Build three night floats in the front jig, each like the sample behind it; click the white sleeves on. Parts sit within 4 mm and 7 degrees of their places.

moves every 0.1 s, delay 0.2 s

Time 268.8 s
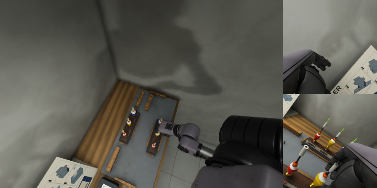C560 R531706298492600504411491544024t516527624i523573626m505559622r489540566l473538560e613630238 L391648208500600500581500441096t515512623i526395624m505394625r484394622l460398603e460646148 E446560

Ri499494499m500505502
Ri499494499m500506502
Ri499493499m500507503
Rm500507503
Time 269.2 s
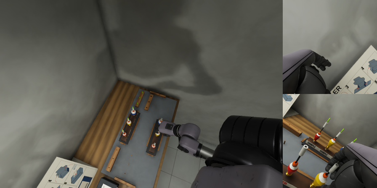C560 R531706298492600504411491544023t516527624i523571626m505560623r489540566l473538560e613630238 L391648208500600500581500441096t515512623i526395624m505394625r484394622l460398603e460646148 E446560

Ri499493499m500508503
Ri499493498
Ri499493498m500506501
Rm500504500
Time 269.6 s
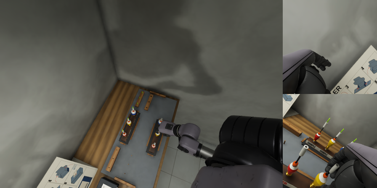C560 R531706298492600504411491544024t516527624i522569626m505564625r489540566l473538560e613630238 L391648208500600500581500441096t515512623i526395624m505394625r484394622l460398603e460646148 E446560

hold
Ri500499500m500499499
Ri500501501m500497499
Ri500502501m500496499
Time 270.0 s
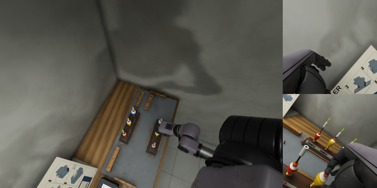C560 R531706298492600504411491544024t516527624i522562624m505571627r489540566l473538560e613630238 L391648208500600500581500441096t515512623i526395624m505394625r484394622l460398603e460646148 E446560

Ri500503501m500496499
Ri500504501m500495498
Rm500495498
Ri500505501m500494498
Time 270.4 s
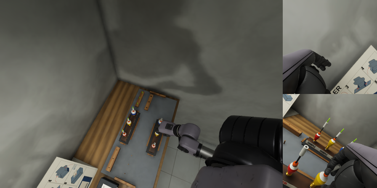C560 R531706298492600504411491544024t516527624i522562625m505571626r489540566l473538560e613630238 L391648208500600500581500441096t515512623i526395624m505394625r484394622l460398603e460646148 E446560

Ri500505501m500494498
Ri501506501m500493498
Rm500493498
Ri501506501m500492498
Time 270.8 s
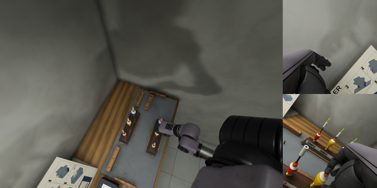C560 R531706298492600504411491544024t516527624i522564625m505569626r489540566l473538560e613630238 L391648208500600500581500441096t515512623i526395624m505394625r484394622l460398603e460646148 E446560

R500500500500500499500
R500500499501500498500i501507501
R500499499501500497500m500492497
R500499499501500497500
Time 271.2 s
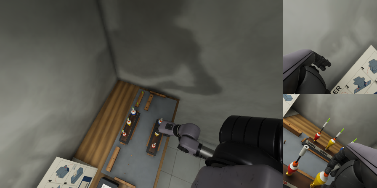C560 R531706298493600504410492544024t516527624i522565625m505568626r489540566l473538560e613630238 L391648208500600500581500441096t515512623i526395624m505394625r484394622l460398603e460646148 E446560

R501499500501500497500
R500500499501500497500m500492497
R500500499501500497500
R500500500501500497500i501506501
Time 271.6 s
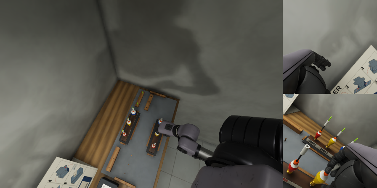C560 R532706298498600505410496544024t516527624i522566625m505567625r489540566l473538560e610631235 L391648208500600500581500441096t515512623i526395624m505394625r484394622l460398603e460646148 E446560

R501499500501500497500
R500499499501500497500
R500501499501500497500m500493498
R500503499
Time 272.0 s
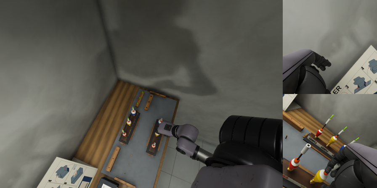C560 R532706298502600507410498544024t516527624i522567625m505566625r489540566l473538560e609631233 L391648208500600500581500441096t515512623i526395624m505394625r484394622l460398603e460646148 E446560

R501504499i500500501m500498500
R501504499i500498500m500501501
R501504499i500497500m500503502
Ri500496499m500504502
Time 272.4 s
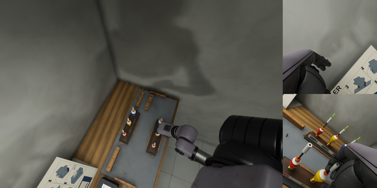C560 R532706298504600508410500544024t516527624i523572626m505559623r489540566l473538560e607632232 L391648208500600500581500441096t515512623i526395624m505394625r484394622l460398603e460646148 E446560

Ri500495499m500506502
Ri499494499m500507502
Rm500508503
Ri499493499m500507503
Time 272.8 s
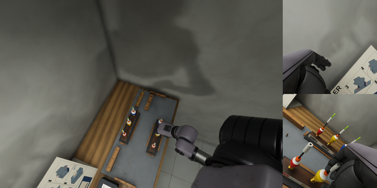C560 R532707298504600508410500544023t516527624i523571626m505560623r489540566l473538560e607632231 L391648208500600500581500441096t515512623i526395624m505394625r484394622l460398603e460646148 E446560

Rm500507502
Ri499494499
Ri500494498
Rm500504501
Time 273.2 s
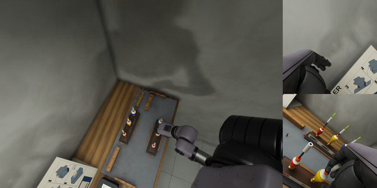C560 R532707298504600508410500544024t516527624i522568626m505565625r489540566l473538560e607632231 L391648208500600500581500441096t515512623i526395624m505394625r484394622l460398603e460646148 E446560

hold
hold
Ri500501501m500499500
Ri500502501m500498500
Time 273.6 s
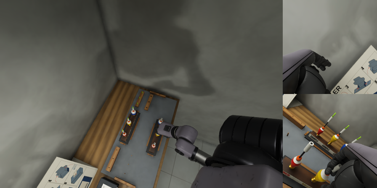C560 R532707297504600508410500544024t516527624i522562624m505570626r489540566l473538560e607632231 L391648208500600500581500441096t515512623i526395624m505394625r484394622l460398603e460646148 E446560

Ri500503501
Rm500498499
Ri500503501m500497499
hold
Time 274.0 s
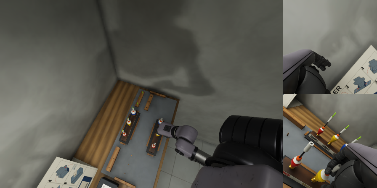C560 R532707297504600508410500544024t516527624i522564625m505569626r489540566l473538560e607632231 L391648208500600500581500441096t515512623i526395624m505394625r484394622l460398603e460646148 E446560

Ri500503501m500497499
Ri500502500
hold
hold
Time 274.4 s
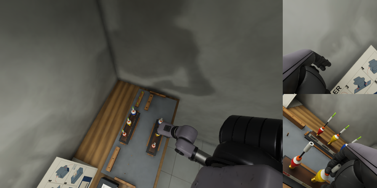C560 R532707297504600508410500544024t516527624i522566626m505566625r489540566l473538560e607632231 L391648208500600500581500441096t515512623i526395624m505394625r484394622l460398603e460646148 E446560

hold
hold
R499500501
R498500501
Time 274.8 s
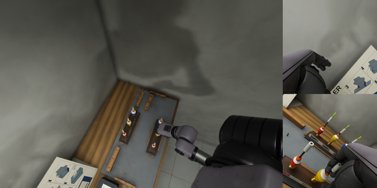C560 R532707297504600508410500544024t516527624i522567625m505566625r489540566l473538560e607632231 L391648208500600500581500441096t515512623i526395624m505394625r484394622l460398603e460646148 E446560

R497499501
R497499501
R495499503
R495498503i500499500
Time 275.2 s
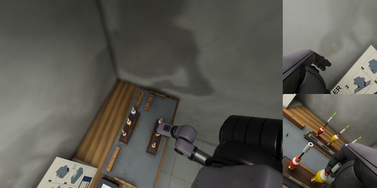C560 R531707298504600508410501544024t516527624i522567625m505566625r489540566l473538560e606633232 L391648208500600500581500441096t515512623i526395624m505394625r484394622l460398603e460646148 E446560

R496498502
Rm500501500
hold
hold
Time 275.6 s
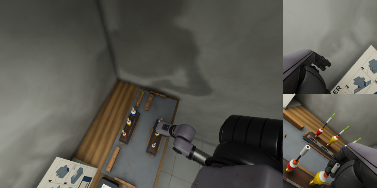C560 R530707299504600508410500544024t516527624i522566625m505565625r489540566l473538560e605634232 L391648208500600500581500441096t515512623i526395624m505394625r484394622l460398603e460646148 E446560

hold
R500501500
R499502500m500501501
R499502501
R499502501
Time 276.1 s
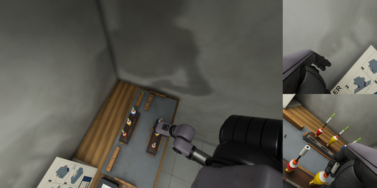C560 R530707299504600508410500544024t516527624i522566625m505566625r489540566l473538560e604634232 L391648208500600500581500441096t515512623i526395624m505394625r484394622l460398603e460646148 E446560

R499501501m500499500
R498501501
R498501501
R498501501
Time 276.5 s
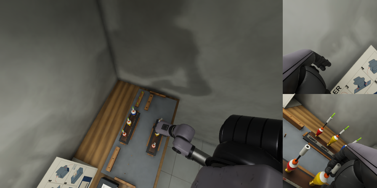C560 R529707299504600508410500544024t516527624i522566625m505567626r489540566l473538560e604635232 L391648208500600500581500441096t515512623i526395624m505394625r484394622l460398603e460646148 E446560

hold
Rm500501500
hold
hold
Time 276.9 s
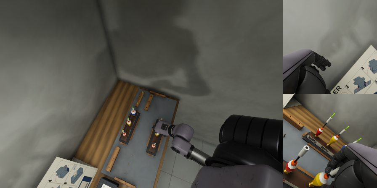C560 R528708300504600508410500544023t516527624i522566625m505565625r489540566l473538560e603635233 L391648208500600500581500441096t515512623i526395624m505394625r484394622l460398603e460646148 E446560

hold
R496499502
R493497503500500501500m500502500
R493494503499500503500m500501500
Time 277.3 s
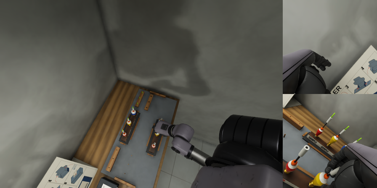C560 R528708300504600508410500544024t516527624i522566625m505566625r489540566l473538560e603635233 L391648208500600500581500441096t515512623i526395624m505394625r484394622l460398603e460646148 E446560

R497493502498500504500
R499492503498500505500m500499500
R499491502498500505500
R500491502498500505500
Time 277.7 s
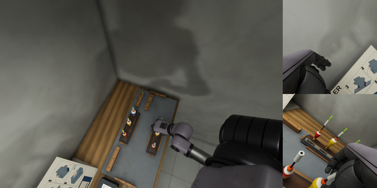C560 R526706301501600506410498544024t516527624i522566625m505567625r489540566l473538560e604636235 L391648208500600500581500441096t515512623i526395624m505394625r484394622l460398603e460646148 E446560

R500493501499500505500
R500495501
hold
hold
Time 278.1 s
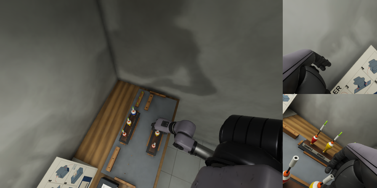C560 R526702301493600504410492544024t516527624i522566625m505566625r489540566l473538560e609633239 L391648208500600500581500441096t515512623i526395624m505394625r484394622l460398603e460646148 E446560

hold
hold
R500501499t499502500i500498500m500498500
Rt499505500i500495500m500495500
hold
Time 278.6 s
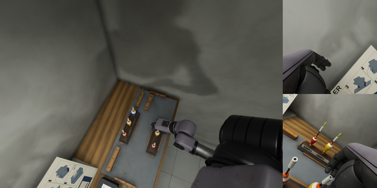C560 R526702301493600504410492544023t515528624i522566625m505566625r489540566l473538560e609633239 L391648208500600500581500441096t515512623i526395624m505394625r484394622l460398603e460646148 E446560

Rt500505500i499495500m500495500
Rt500505500i499495500m500495500
Rt500505500i499495500m500495500
Rt500505500i499494500m500495500
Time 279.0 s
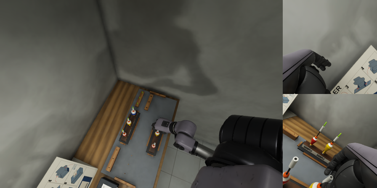C560 R526702301493600504410492544013t515533624i522561626m505561625r489540566l473538560e609633239 L391648208500600500581500441096t515512623i526395624m505394625r484394622l460398603e460646148 E446560

Rt500505500i499494500m500495500
Rt500505500i499494500m500495500
Rt501502499i500498499m500499499
Rt501507497i500497498m500498498r500500499l500500499
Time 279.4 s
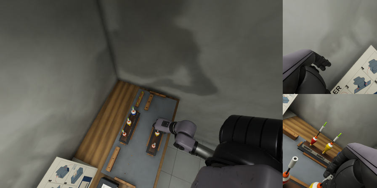C560 R526702301493600504411492544003t514537625i521555626m505555626r489540566l473538560e609633239 L391648208500600500581500441096t515512623i526395624m505394625r484394622l460398603e460646148 E446560

Rt501508497i500497498r500500497l500500497
Ri500496499m500497499
Rr500500497
Rr500500497l500500498
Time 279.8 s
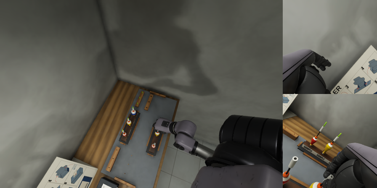C560 R526702301493600504410492544002t515538624i521555626m505555625r489540564l473538558e609633239 L391648208500600500581500441096t515512623i526395624m505394625r484394622l460398603e460646148 E446560

hold
hold
R502501499t502515495i499491497m500493497r500501498l500501499
R504502498t504526489i499485494m500488494l500501499
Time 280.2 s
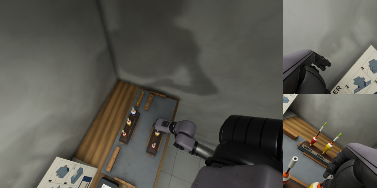C560 R526702301493600504410492544002t515538624i521554626m505555625r489540561l473538555e609633239 L391648208500600500581500441096t515512623i526395624m505394625r484394622l460398603e460646148 E446560

R505505497t505535482i498480491m500483491r500501498l500501498
R503509497r500501498l500501498
R503512497m500482490r500501498l500501498
R503514497499500500500m500482489r500501498l500501498
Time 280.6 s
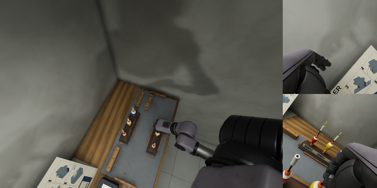C560 R527703300492600504411491544000t515541623i521552625m505554625r488541559l473539554e610632238 L391648208500600500581500441096t515512623i526395624m505394625r484394622l460398603e460646148 E446560

R504513496i499483491m500482490r500501498l500501498
hold
R504512496
hold
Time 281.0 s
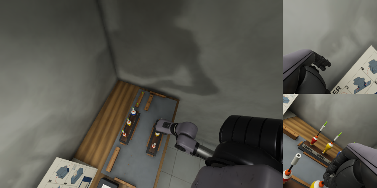C560 R527704300491599505411489544000t515543623i521551625m505555625r488543556l472540551e610632237 L391649209500600500581500441096t515512623i526395624m505394625r484394622l460398603e460646148 E446560

hold
hold
R503511497
R501506499
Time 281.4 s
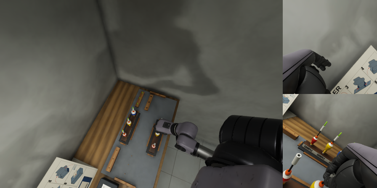C560 R527704300490599505411489544000t515543623i521552625m505555625r488543556l472540551e610632238 L391648209500600500581500441096t515512623i526395624m505394625r484394622l460398603e460646148 E446560

R499500501t503524489i499487494m500486493
R498500501t501508497i500495498m500495498
Rt500499500i500501500m500500499
hold
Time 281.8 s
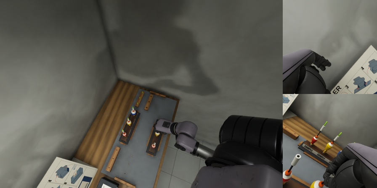C560 R527703301492600504411491544000t515543623i521552625m505556626r488543556l472540551e610632238 L391648208500600500581500441096t515512623i526395624m505394625r484394622l460398603e460646148 E446560

Rm500500499
R500501500t500500499i500501500m500501500
Rt500498499i500503499m500503500
Rt500493500i501509499m500507500r500499503l500499502
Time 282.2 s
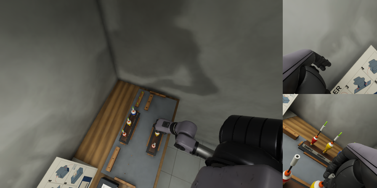C560 R526703301492600504411491544000t515540623i521554625m505557625r488543556l472540551e610632239 L391648208500600500581500441096t515512623i526395624m505394625r484394622l460398603e460646148 E446560

Rt501487501i501514499m500511500r500498506l500499504
Rt500489502i501516500m500511500r500497507l500499504
Ri501507501m500504500r500499506l500499505
Rt500498501i500500501m500499500r500500504l500499504
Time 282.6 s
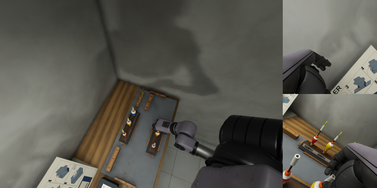C560 R526703301492600504411491544018t515532623i522564624m505566625r488541560l473539554e610632239 L391648208500600500581500441096t515512623i526395624m505394625r484394622l460398603e460646148 E446560

R500499500m500497500r500500503l500499504
R500491500
R500483500
R500479500
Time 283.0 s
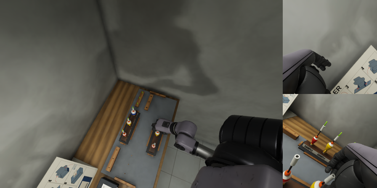C560 R526703301492600504411491544024t515528625i522567625m505567625r489540565l473538559e610633239 L391648208500600500581500441096t515512623i526395624m505394625r484394622l460398603e460646148 E446560

R500479500
R503482498
R505488496
R503494497
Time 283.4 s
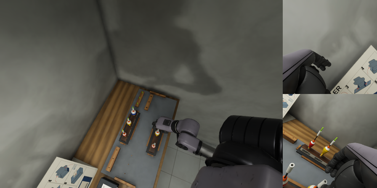C560 R526694301492600504411491544024t515528625i522567625m505567625r489540566l473538559e613630239 L391648208500600500581500441096t515512623i526395624m505394625r484394622l460398603e460646148 E446560

R501498499
hold
hold
hold
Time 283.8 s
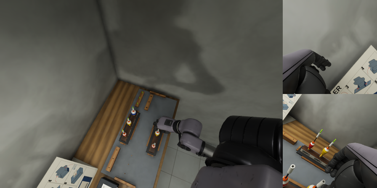C560 R528691300492600504411491544024t515528625i522567625m505567625r489540566l473538559e615628239 L391648208500600500581500441096t515512623i526395624m505394625r484394622l460398603e460646148 E446560

Rt500495501i501505502m500496498
Rt500484502i502518503m500484486
Rt500470500i503529501m500479469
Rt500466498i503531498m500482458
Rt500474497i502521497m500492465
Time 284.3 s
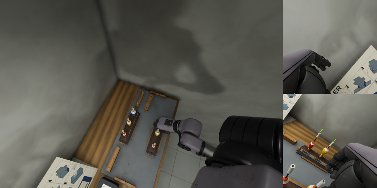C560 R528691300492600504411491544033t515519626i523578628m505556617r489540566l473538559e615628239 L391648208500600500581500441096t515512623i526395624m505394625r484394622l460398603e460646148 E446560

Ri501510497m500497483
Rm500499494
Rm500500496
R499500502t500501500i499495501
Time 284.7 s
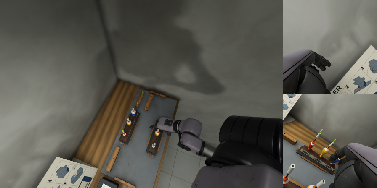C560 R528691300492600504411491544070t515488623i526604625m505543578r489540566l473538559e615628239 L391648208500600500581500441096t515512623i526395624m505394625r484394622l460398603e460646148 E446560

R497498510500502500500t500505501i499491501m500501498
R495496520499504500500t500508501i499489501
R493498528499506500500t500510501i499489500
R491501533499507500500t500511500i499490500
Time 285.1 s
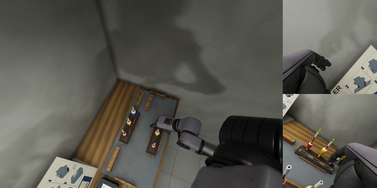C560 R527691302492600504411491546064t515491624i525597626m505543574r489540566l473538559e615629241 L391648208500600500581500441096t515512623i526395624m505394625r484394622l460398603e460646148 E446560

R490504534499507501500t500511500i499489500
R491505535499507501500t500511500i499489500
R491506534499507500500t500511500i499489500
R491507533499507500500t500512500i499489500
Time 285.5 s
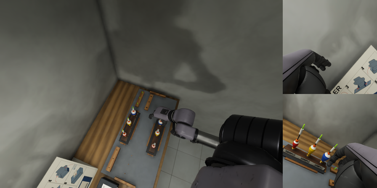C560 R523692318491600502417492555042t515506624i524582626m505543574r489540566l473538559e615633261 L391648208500600500581500441096t515512623i526395624m505394625r484394622l460398603e460646148 E446560

R490508534499507500500t500511500i499489500
R491508533499507500500t500509500i499489500
R491508533499507501500t500508500i499493500
R491508533499507501500t500509500i500495500
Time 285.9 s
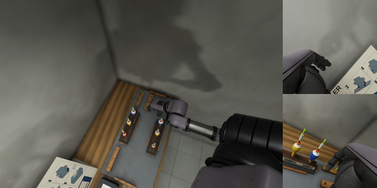C560 R519695331491600501423493563024t515517624i523570626m505543574r489540566l473538559e610636270 L391648208500600500581500441096t515512623i526395624m505394625r484394622l460398603e460646148 E446560

R491509534499507500500t500510500i500497500
R491509533499506500500t500506499i499490498m500500499r500500499
R491510533499507500500t500499500i500499500m500500499r500500501
R491511533499507500500t500500501m500499500r500500501
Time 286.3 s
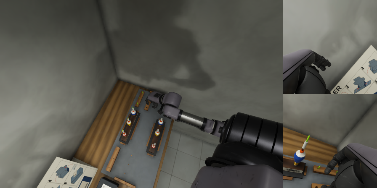C560 R515699347490600499430494571009t515529624i522562625m505544574r489540566l473538559e601641281 L391648208500600500581500441096t515512623i526395624m505394625r484394622l460398603e460646148 E446560

R491511532499506501500t500504499i500498499m500500501r500500501
R491511533500507501500t502517495i499484494m500500498r500500497l500500498
R492511532500507500500t500502500i500501501m500501500r500500499l500499500
R491513531499507500500i501506502
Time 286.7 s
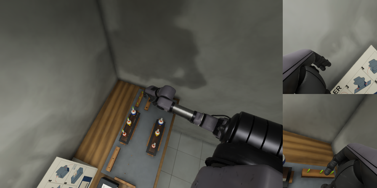C560 R511703360489599498436495577006t515530624i522560625m505543574r489540567l473538559e593643287 L391648208500600500581500441096t515512623i526395624m505394625r484394622l460398603e460646148 E446560

R491513532499506500500l500500501
R491514531499506500500r500500501
R492517530500507500500
R492519528500506500500
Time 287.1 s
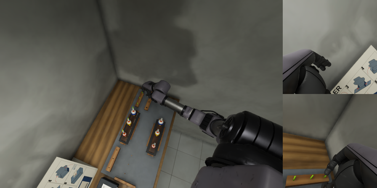C560 R507710375489599497445497584007t515531625i522562626m505544574r489540566l473538559e577646295 L391648208500600500581500441096t515512623i526395624m505394625r484394622l460398603e460646148 E446560

R493523525499505500500
R494526523500505500500
R496528515500504500500
R498525507500502500500
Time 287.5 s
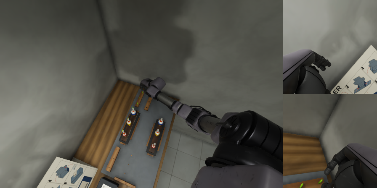C560 R504718385488599496452498587008t515531625i522562626m505544574r489540566l473538559e566646300 L391648208500600500581500441096t515512623i526395624m505394625r484394622l460398603e460646148 E446560

R499516502
R500505500501501500500
hold
R501500500
